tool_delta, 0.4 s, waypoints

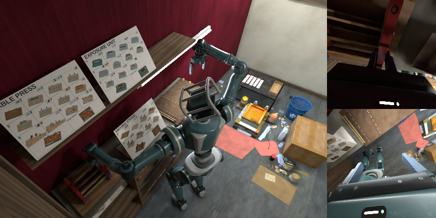R 240 932 1231, 0 100 0, 84 0 55, 110. L -463 1307 667, 0 100 -1, 63 1 77, 19. Base. Camera 1430, -1 74 67, 100 1 0

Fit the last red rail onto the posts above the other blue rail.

R500500500 L501500513500500500481
